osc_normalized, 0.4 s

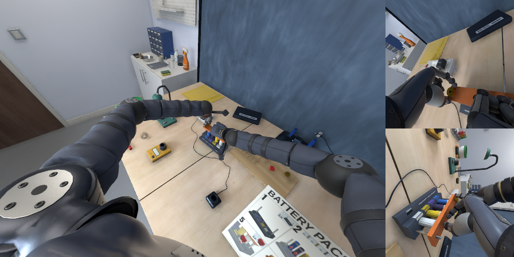R 647 145 114, 67 -8 -74, 12 99 1, 1, tips 15 35 125, 16 59 125, 6 44 74, -10 40 66, -21 39 59. L 688 244 117, 0 0 -100, -96 -29 0, 5, tips -1 -33 124, 31 -60 126, 7 -45 70, -10 -42 62, -22 -40 56. Base. Head 29 46. Camera 119 38 687, 61 33 -71, 48 -88 0

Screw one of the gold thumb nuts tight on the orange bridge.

[0.000, 0.000, 0.000, 0.000, 0.000, 0.000, 0.94, 0.000, 0.000, 0.000, 0.000, 0.000, 0.000, 0.000, 0.000, 0.000, 0.000, 0.000, 0.000, 0.000, 0.000, 0.000, 0.000, 0.000, 0.000, 0.000, 0.000, 0.000, 0.71, 0.099, 0.018, -0.002, -0.094, -0.021, -0.003, 0.000, 0.000, 0.000, 0.000, 0.000, 0.000, 0.000, 0.000, 0.000, 0.000, 0.000, 0.000, 0.000, 0.000]
